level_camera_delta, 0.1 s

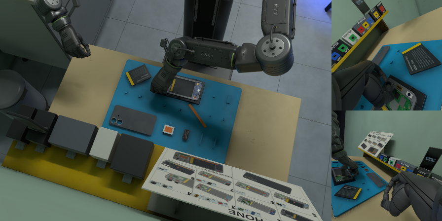R -295 926 531, 48 87 -15, 16 -25 -95, 0, tips 15 33 90, 17 42 91, 6 37 57, -8 35 51, -18 34 46. L -55 1038 448, -3 100 -1, 68 3 73, 3, tips 15 -27 90, 15 -48 92, 6 -37 58, -8 -34 51, -18 -34 46. Base. Camera 1068, -3 95 33, 100 3 0

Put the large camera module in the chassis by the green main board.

R500500500t500502499i500498499m500500500r500500500l500500500 L500502500500500500497t501497499i501502499m500500500r500500500l500500500 B500500500
